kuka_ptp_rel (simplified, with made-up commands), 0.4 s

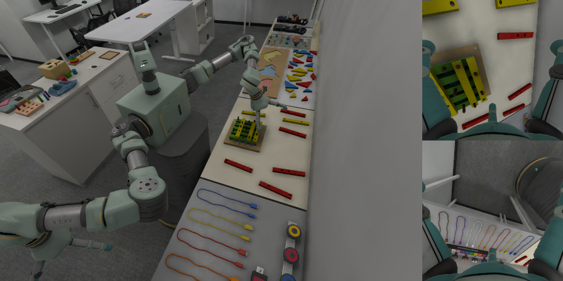R joints 105 24 66 111 26 126 -94, 165 -586 197, 0 0 -100, 0 100 0, 142, tips 0 -108 127, 96 55 129, -96 55 129. L joints 119 57 -113 131 -136 103 70, 458 310 124, 39 21 -90, 78 45 44, 142, tips 0 101 134, 87 -50 134, -87 -50 134. Torso joints 250. Base. Camera 621 -488 838, -36 55 -75, 87 49 -5

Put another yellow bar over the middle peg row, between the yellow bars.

L: PTP_REL {A1 1.39, A2 2.48, A3 -1.29, A4 -0.64, A5 -1.12, A6 7.82, A7 6.94}
